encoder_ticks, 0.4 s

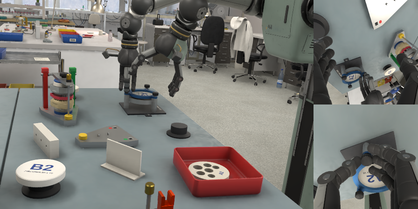R joints 100 -4 -125 49 -67 31 -118, 662 -31 943, 0 0 -100, -10 -100 0, 16, tips 0 -16 144, 23 12 144, 0 18 147, -23 11 144. L joints 114 53 -115 109 -57 1 -35, 603 232 1035, 37 -22 -91, 93 2 37, 112, tips 0 66 145, 23 -64 147, 0 -64 147, -23 -64 146. Torso joints 761. Base. Camera 738 1217 1241, -15 -95 -27, -99 13 8
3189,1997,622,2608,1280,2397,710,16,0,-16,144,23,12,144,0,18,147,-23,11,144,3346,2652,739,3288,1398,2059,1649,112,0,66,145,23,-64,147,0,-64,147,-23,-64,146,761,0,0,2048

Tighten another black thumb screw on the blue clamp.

3136,2009,735,2554,1195,2292,1231,1,0,-1,138,23,9,144,0,5,143,-23,7,144,3337,2651,736,3289,1406,2049,1647,112,0,66,145,23,-64,147,0,-65,147,-23,-64,146,769,0,0,2048
